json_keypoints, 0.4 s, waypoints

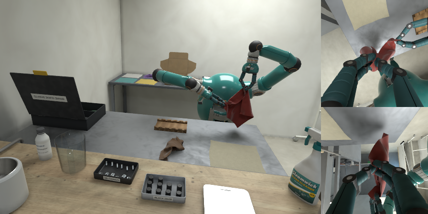R 432 -56 190, 0 88 -48, -100 0 -1, 0, tips 0 -5 146, 12 5 148, -12 6 147. L 432 65 307, 7 -7 -100, -43 -90 3, 0, tips 0 6 146, 12 -5 147, -12 -5 147. Base. Camera 1698 -242 621, -92 -15 -36, -17 98 3
{"right": {"points": [431.5, -161.2, 248.4, 441.7, -56.2, 190.4, 421.7, -56.2, 190.2], "thumb": [0.0, -5.2, 146.3], "index": [11.5, 5.2, 147.7], "middle": [-11.5, 6.5, 147.4]}, "left": {"points": [423.2, 73.0, 425.9, 427.5, 55.8, 306.8, 436.2, 73.8, 306.2], "thumb": [0.0, 5.6, 146.2], "index": [11.5, -4.6, 147.2], "middle": [-11.5, -4.9, 147.2]}, "base": [0.0, 0.0, 0.000]}

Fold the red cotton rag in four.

{"right": {"points": [431.4, -163.4, 269.6, 445.1, -64.2, 202.7, 425.1, -63.8, 202.2], "thumb": [0.0, 4.4, 142.1], "index": [11.5, -3.5, 144.0], "middle": [-11.5, -0.7, 144.3]}, "left": {"points": [428.7, 79.3, 424.7, 435.5, 59.3, 306.1, 439.4, 78.9, 304.7], "thumb": [0.0, -1.8, 142.8], "index": [11.5, 1.3, 144.5], "middle": [-11.5, 1.9, 144.2]}, "base": [0.0, -0.2, 0.000]}
